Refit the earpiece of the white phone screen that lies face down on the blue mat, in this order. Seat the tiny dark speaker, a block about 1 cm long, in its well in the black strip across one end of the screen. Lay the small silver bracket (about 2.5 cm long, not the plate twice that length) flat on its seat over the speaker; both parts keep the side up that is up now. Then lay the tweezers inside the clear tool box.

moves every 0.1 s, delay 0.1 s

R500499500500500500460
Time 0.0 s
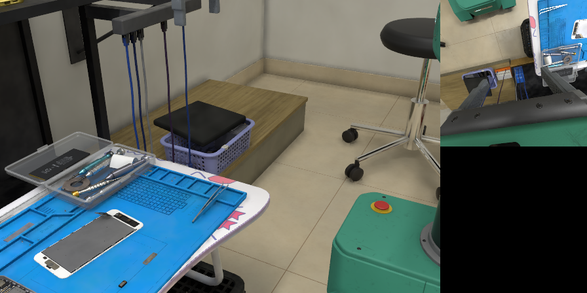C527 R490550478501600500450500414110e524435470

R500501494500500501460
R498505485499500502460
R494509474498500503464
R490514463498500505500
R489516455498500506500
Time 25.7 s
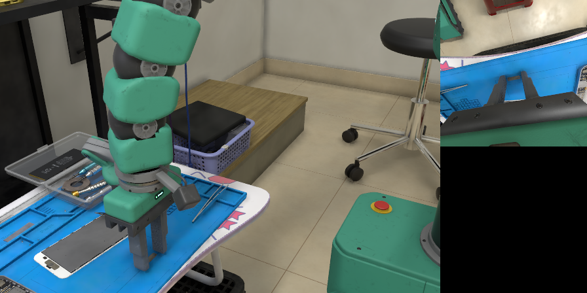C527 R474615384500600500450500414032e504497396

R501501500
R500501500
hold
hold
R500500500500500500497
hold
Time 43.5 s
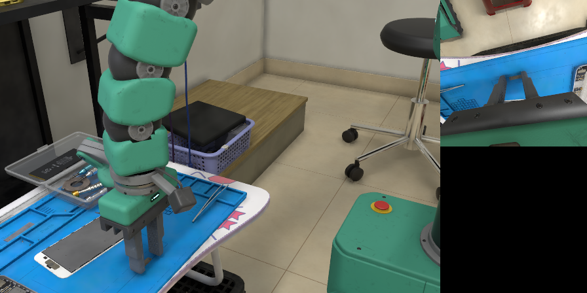C527 R473615382500600501450501413032e504498395

R499500499
R500500500
R500500500
hold
hold
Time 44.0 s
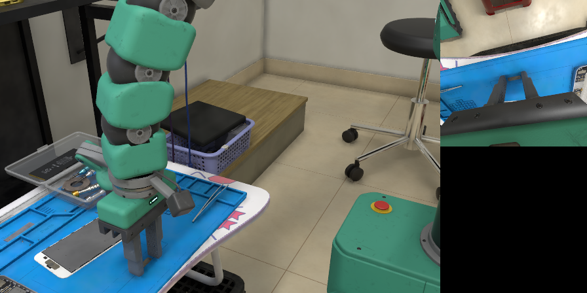C527 R473616382500600501450501413032e504499395

hold
R500499500
R500500499
hold
hold
R500500500500500500497
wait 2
R500499500500500500497
hold
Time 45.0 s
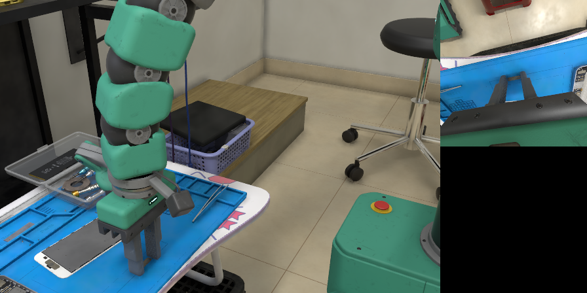C527 R473616382500600501450501413026e503499395

R500499500500500500497
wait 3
R501498500500500500508
hold
R501496500
R500495500
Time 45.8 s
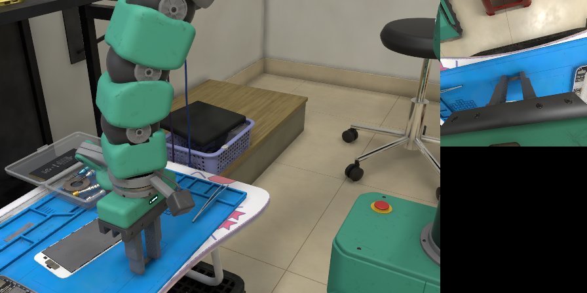C527 R473615382500600501450501413027e504498395

hold
hold
hold
R500491500500493503500
R498482502500484507500
R495476508501476510500
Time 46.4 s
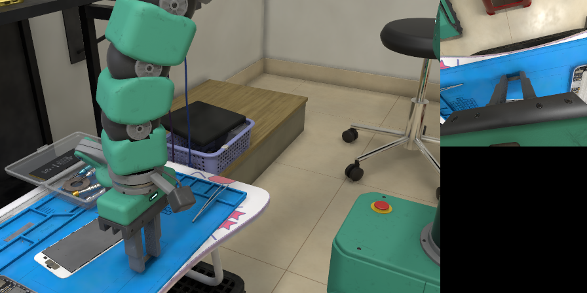C527 R472612382496600500457498410027e505493395

R491476514501470512500
R487480523501468512500
R484486528501468512500
R487492529502469506500
R490496525505469500500
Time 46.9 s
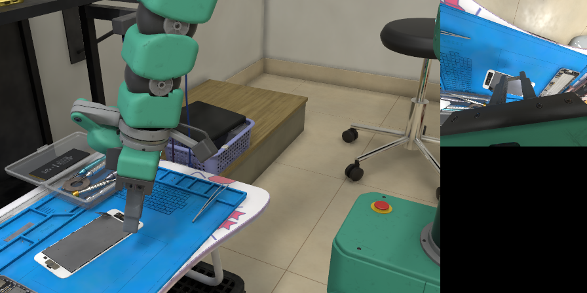C527 R466602393477597493512496401027e506483407

R492500524507468495500
R493502525508466491500
R494504523509467490500
R495506520509468490500
R497510515506477493500
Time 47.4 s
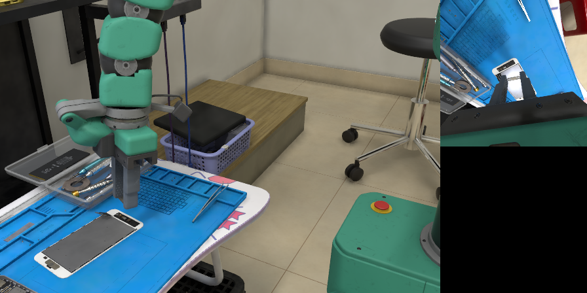C527 R462604406495600496567501426027e498488415

R498515509503489497500
R499511504
hold
R500499500
hold
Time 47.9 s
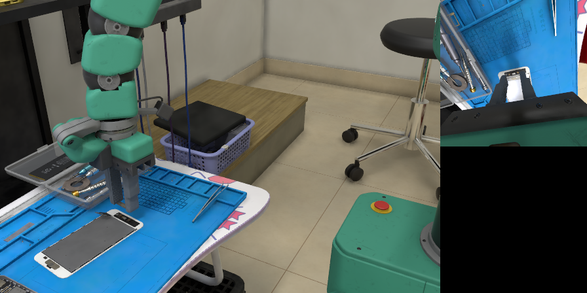C527 R461609409499600500578501438027e497494416

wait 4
R500504500
R500508500
R500509500
R501508500500501500500
R501505500
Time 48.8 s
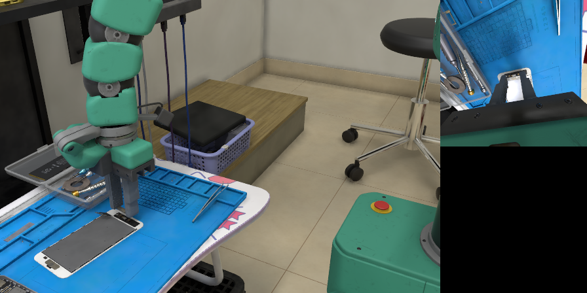C527 R461613409500600500578500437027e496498416

hold
hold
hold
hold
R501500500
hold
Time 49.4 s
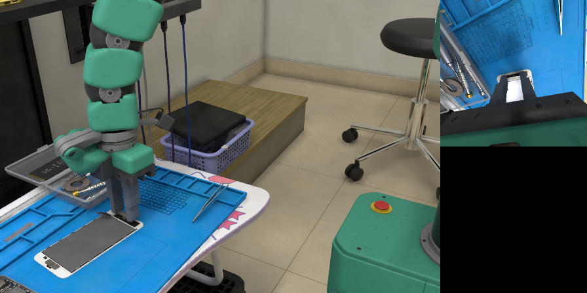C527 R461614409500600500578500437027e496498416

R500500500
R500500500
hold
R500500500
hold
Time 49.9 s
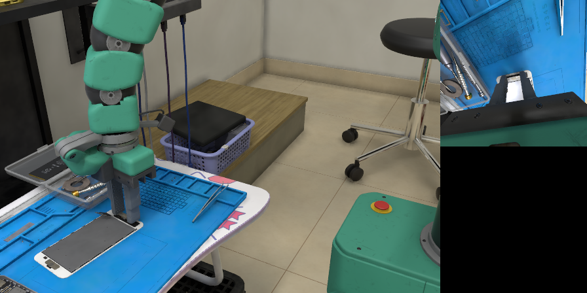C527 R461614409500600500578500437027e496499416

R500500499
R500500499
hold
R501499500
hold
R500499500
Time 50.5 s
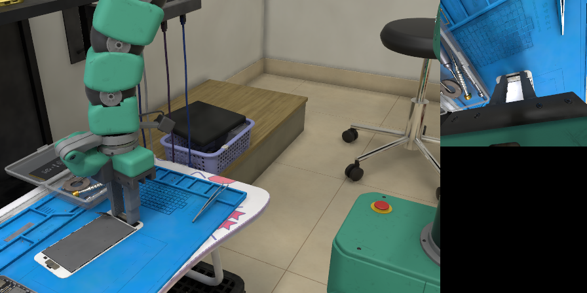C527 R461615409500600500578500437027e496499416

hold
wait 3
R501499500500500499510
R501499500500500499504
hold
hold
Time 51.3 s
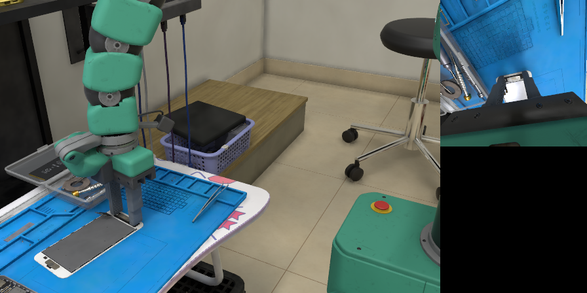C527 R461615409501600500578500437031e496500416

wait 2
R500498500
R500496500
R500493500
R500489500
R500487500
